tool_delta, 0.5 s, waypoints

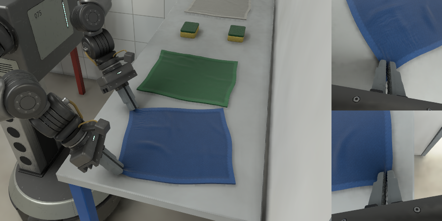R -120 598 499, 59 81 -1, -2 0 -100, 5. L -102 598 741, 46 79 -40, -65 0 -76, 5. Camera 1446, 0 64 77, 100 0 0

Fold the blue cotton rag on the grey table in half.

R517498489500499500495 L517500487499499501495
